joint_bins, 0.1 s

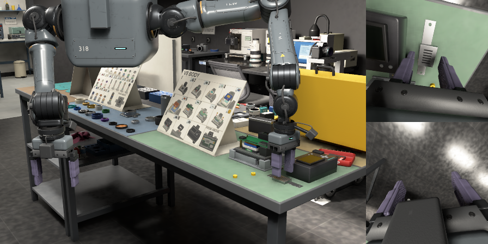R joints 25 -9 -30 83 15 -110 16, 511 -10 957, 0 0 -100, 0 -100 0, 94. L joints -6 101 -40 99 -43 5 -36, 265 612 917, 0 0 -100, 72 -69 0, 48. Torso joints 681. Base. Camera 1501 492 1393, -96 -15 -26, -15 99 -2

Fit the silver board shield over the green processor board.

128 128 128 128 128 128 128 255 127 124 129 126 127 126 126 130 128 128 128 128
